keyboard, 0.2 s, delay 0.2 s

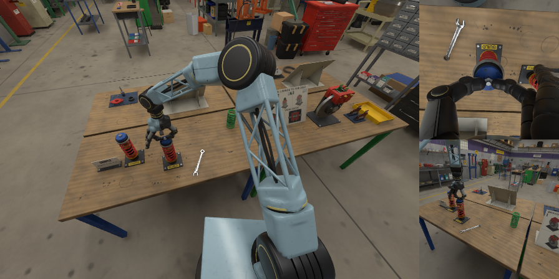R -258 692 595, 0 100 0, -96 0 -28, 10, tips 0 -18 157, 30 101 174, 0 14 160, -30 100 174. Camera 935, 0 76 65, 100 0 0

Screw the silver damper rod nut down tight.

> e21 x10 index 0 -1 0
